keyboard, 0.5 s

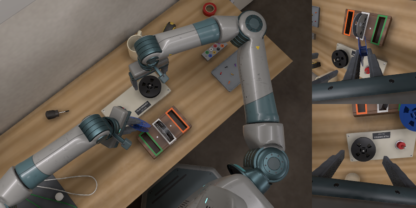R -21 1122 413, 0 100 0, -89 0 -46, 108. L -72 1114 236, 39 89 24, -39 39 -83, 19. Base. Camera 1265, 0 96 27, 100 0 0

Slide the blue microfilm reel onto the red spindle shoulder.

L> a28 f9 w22 i16 q8 l7 x19
